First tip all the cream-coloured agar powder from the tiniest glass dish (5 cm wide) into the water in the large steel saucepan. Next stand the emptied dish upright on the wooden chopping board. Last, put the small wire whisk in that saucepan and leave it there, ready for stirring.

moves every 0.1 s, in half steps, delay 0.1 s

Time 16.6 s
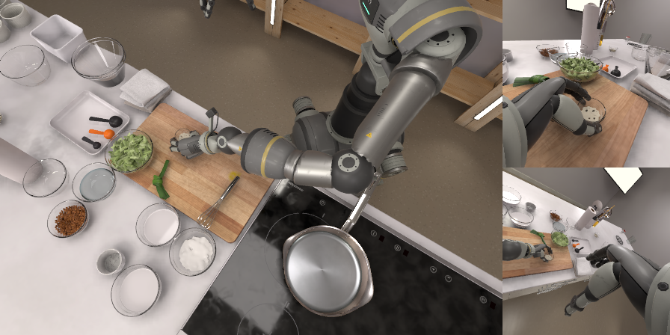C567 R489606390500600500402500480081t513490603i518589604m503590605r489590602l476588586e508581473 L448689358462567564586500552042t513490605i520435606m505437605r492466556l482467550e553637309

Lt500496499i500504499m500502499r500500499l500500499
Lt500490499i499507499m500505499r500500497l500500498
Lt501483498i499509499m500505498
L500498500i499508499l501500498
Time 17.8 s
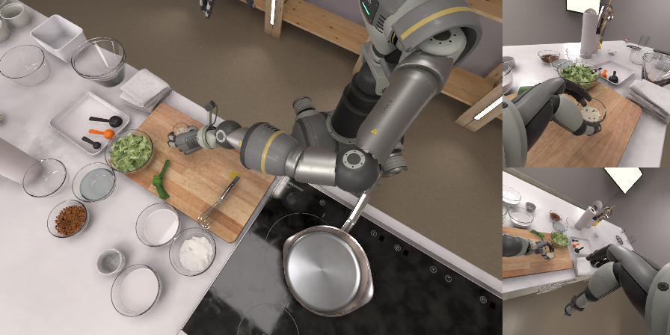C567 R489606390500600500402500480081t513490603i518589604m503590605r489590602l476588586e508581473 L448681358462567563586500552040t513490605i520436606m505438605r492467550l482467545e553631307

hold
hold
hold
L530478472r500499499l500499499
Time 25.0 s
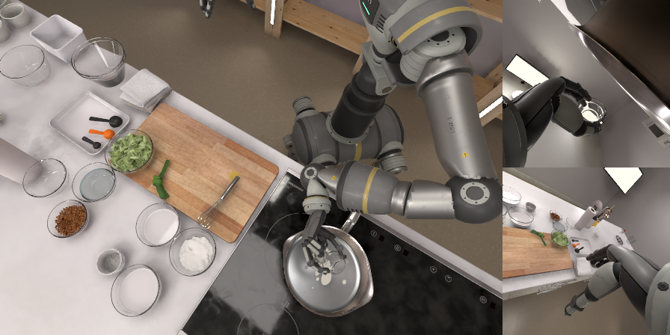C567 R489606390500600500402500480081t513490603i518589604m503590605r489590602l476588586e508581473 L545664266557504418582500557040t513489604i520436606m505438605r491464547l482465542e605625291

L475480527532508520500
L473484529532508518500
L471486530532510518500
L471488532532510518500
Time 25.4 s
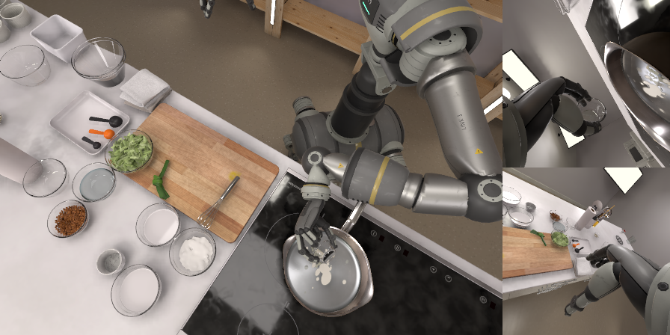C567 R489606390500600500402500480081t513490603i518589604m503590605r489590602l476588586e508581473 L539661273549531419586499551040t513489604i520436606m505438605r491464547l482465542e607623291

L469490533534510517500
L467494534534510517500
L466498536533510515500
L463502539535510514500
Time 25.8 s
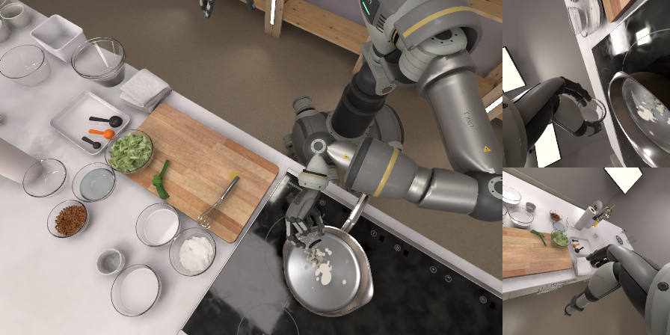C567 R489606390500600500402500480081t513490603i518589604m503590605r489590602l476588586e508581473 L532661280538555426590498544040t513489604i520436606m505438605r491464547l482465542e608622291

L460504541536512513500
L459504540535512514500
L459504540535512514500
L459506540535510514500
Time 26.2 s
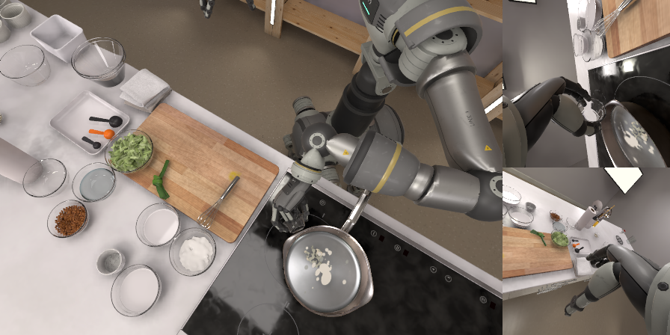C567 R489606390500600500402500480081t513490603i518589604m503590605r489590602l476588586e508581473 L523662289526576440593497536040t513489604i520436606m505438605r491464547l482465542e605621291

L460506541535510511500
L460506541535512511500
L460506539533512512500
L460508539535512511500e486492500
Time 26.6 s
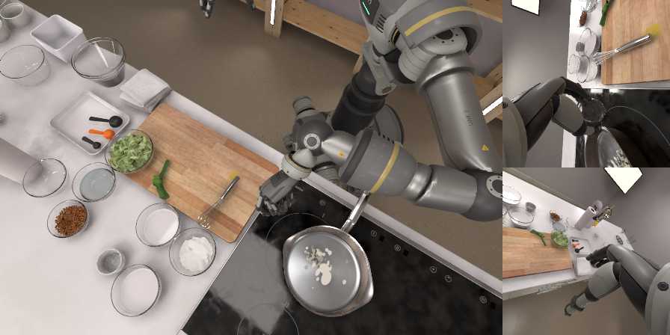C567 R489606390500600500402500480081t513490603i518589604m503590605r489590602l476588586e508581473 L514664298514591460596497527040t513489604i520436606m505438605r491464547l482465542e603621291

L459508540537512510500
L458506538536510508500
L459508540536510506500
L458508538536512506500
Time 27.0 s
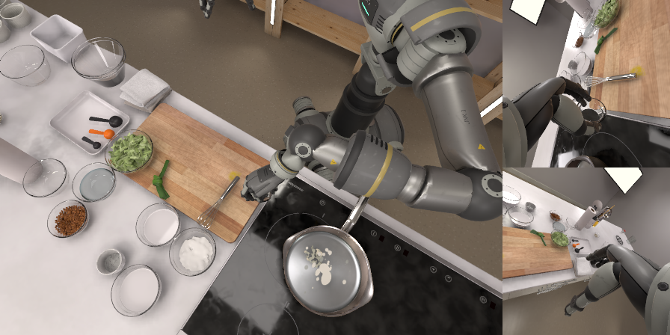C567 R489606390500600500402500480081t513490603i518589604m503590605r489590602l476588586e508581473 L505666308506599484598497519040t513489604i520436606m505438605r491464547l482465542e599620291

L458508538536512506500t500484498
L458510538535512504500
L458510538537512503500
L458510538537510503500
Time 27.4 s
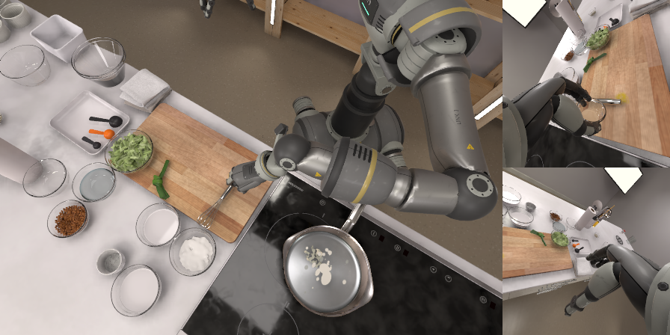C567 R489606390500600500402500480081t513490603i518589604m503590605r489590602l476588586e508581473 L495668317502599511600497509040t513489604i520436606m505438605r491464547l482465542e592620291

L458510538537510503500
L457510541537512503500
L457512541537512503500
L455520542536512501500
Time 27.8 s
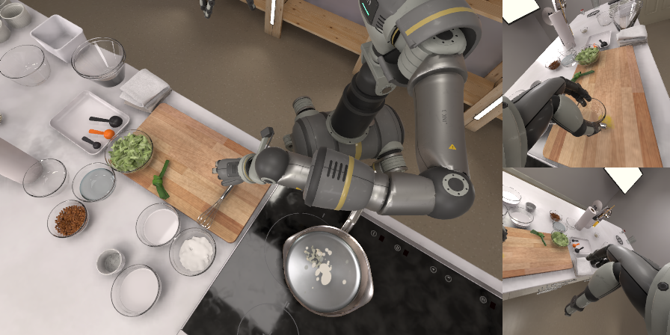C567 R489606390500600500402500480081t513490603i518589604m503590605r489590602l476588586e508581473 L486670326503593537600497500040t512489604i520436606m505438605r491464547l482465542e584623293

L452528544534510502500
L451534547533510501500e440530521
L453538546531510500500
L455542542528510499500
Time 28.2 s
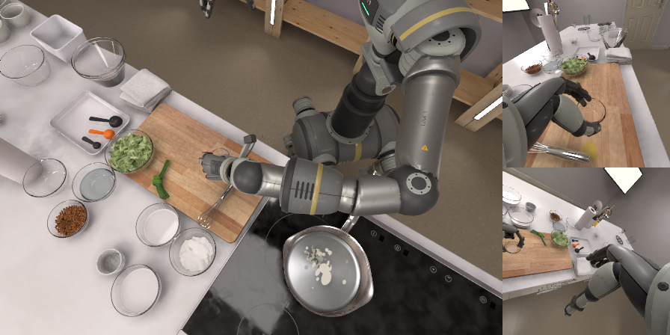C567 R489606390500600500402500480081t513490603i518589604m503590605r489590602l476588586e508581473 L476675336506581559600499491040t512489604i520436606m505438605r491464547l482465542e571630297

L459546540525508499500t502484498
L462546538521506499500
L466546533518506498500
L479536520
